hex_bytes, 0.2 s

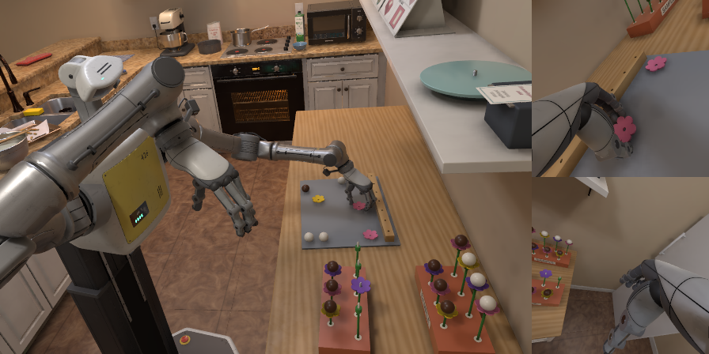R -124 428 578, 0 100 0, 81 0 -59, 104, tips 9 -10 133, 25 112 135, 7 113 135, -11 113 131. L 266 952 1257, 0 100 0, -83 0 56, 47, tips 13 -17 134, 26 -80 136, 7 -80 135, -11 -44 71. Base. Camera 1776, -6 53 85, 99 11 0

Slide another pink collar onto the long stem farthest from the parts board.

800800800800800800000800800800800800800800800800800800800800800800800800800B2E80D7EA7FE8018117F57FF8127F58008007E6800800800
